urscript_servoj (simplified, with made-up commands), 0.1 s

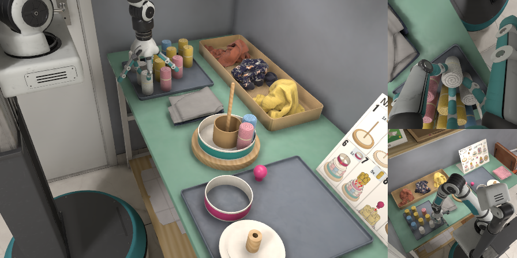R joints -27 38 124 -1 17 -60, 424 186 877, 0 0 -100, 4 100 0, 43, tips 0 -29 147, 112 -36 130, 17 24 147, -18 24 147, -113 -36 129. Torso joints 783. Base. Camera 91 -933 1574, 34 69 -65, 91 -42 3
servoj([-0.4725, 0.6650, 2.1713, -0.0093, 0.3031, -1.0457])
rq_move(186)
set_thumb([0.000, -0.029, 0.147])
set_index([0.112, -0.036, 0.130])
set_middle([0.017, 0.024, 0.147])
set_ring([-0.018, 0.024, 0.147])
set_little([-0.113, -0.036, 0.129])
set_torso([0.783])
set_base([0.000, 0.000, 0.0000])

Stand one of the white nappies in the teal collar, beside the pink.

servoj([-0.4644, 0.6341, 2.1857, -0.0084, 0.3199, -1.0547])
rq_move(212)
set_thumb([0.000, -0.021, 0.144])
set_index([0.106, -0.034, 0.135])
set_middle([0.013, 0.018, 0.145])
set_ring([-0.014, 0.018, 0.145])
set_little([-0.107, -0.035, 0.134])
